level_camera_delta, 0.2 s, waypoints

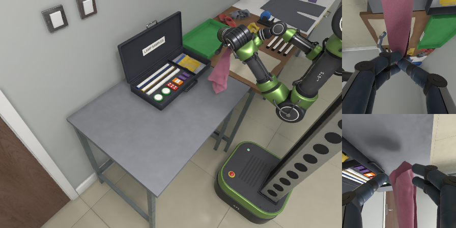R 444 766 1055, -47 80 -37, 62 0 -79, 41, tips 0 -29 146, 12 28 146, -12 28 147. L 317 598 933, 41 69 59, -73 -14 67, 0, tips 0 6 145, 12 -4 147, -12 -4 147. Base. Camera 1761, 4 77 63, 100 -5 0

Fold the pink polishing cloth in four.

R507498488499513501500t500500500i500500500m500500500 L502500503495489500500t500488495i500510495m500510495 B500500500
